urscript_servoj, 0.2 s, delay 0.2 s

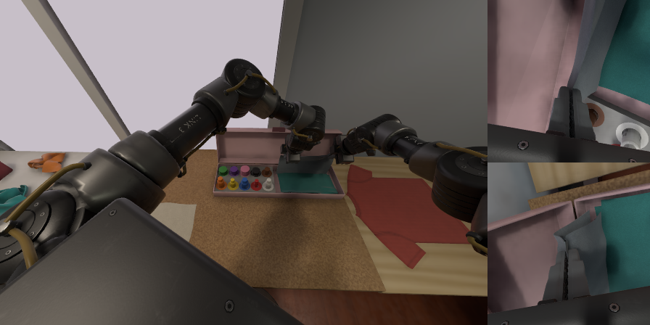R joints 91 -2 -119 40 -42 11 -154, 777 -41 941, 44 24 -87, -76 -42 -50, 2. L joints 100 1 -125 73 -65 -10 103, 679 137 941, 44 24 -87, -76 -42 -50, 2. Torso joints 769. Base. Head 30 47. Camera 119 40 1464, 59 34 -73, 50 -87 0
servoj([1.5859, -0.0406, -2.0856, 0.7059, -0.7259, 0.1911, -2.6864]) # right
rq_move(250) # right
servoj([1.7391, 0.0247, -2.1874, 1.2820, -1.1313, -0.1811, 1.7907]) # left
rq_move(250) # left
set_torso([0.769])
set_base([0.000, 0.000, 0.0000])
set_head([0.5245, 0.8192])

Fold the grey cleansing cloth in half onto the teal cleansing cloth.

servoj([1.5704, 0.0323, -2.0641, 0.8512, -0.6905, 0.0886, -2.6618]) # right
rq_move(255) # right
servoj([1.7053, 0.0118, -2.1892, 1.3221, -1.1392, -0.2415, 1.8484]) # left
rq_move(255) # left
set_base([0.000, 0.000, -0.0004])
set_head([0.5235, 0.8213])
